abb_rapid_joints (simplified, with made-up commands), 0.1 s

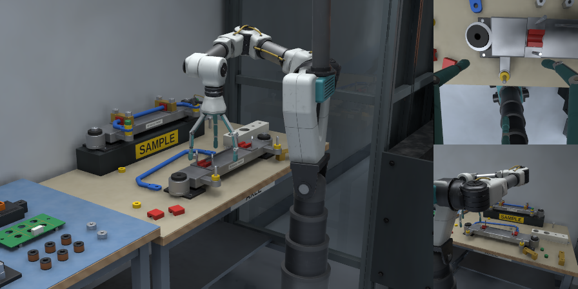R joints 105 30 -98 121 -82 83 39, 346 -19 969, 0 0 -100, -64 -77 0, 156, tips 0 -84 200, 73 42 200, -73 42 200. Torso joints 342. Base. Camera -466 1726 1648, 40 -86 -32, -91 -42 0
MoveAbsJ [104.9,30.3,-98.3,121.3,-82.1,83.2,39.4], v10, fine, tool0;
g_MoveTo 156.0;
Set_thumb [0.0,-84.3,199.8];
Set_index [73.1,42.1,200.1];
Set_middle [-73.2,42.3,199.7];
Set_torso [342.4];
Set_base [0.0,0.0,0.0];

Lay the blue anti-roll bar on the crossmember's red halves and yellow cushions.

MoveAbsJ [105.0,32.3,-98.9,119.1,-82.0,83.3,40.7], v100, fine, tool0;
g_MoveTo 138.0;
Set_thumb [0.0,-73.3,199.8];
Set_index [64.1,37.1,200.1];
Set_middle [-63.2,36.3,199.7];
Set_base [0.1,-0.1,0.0];
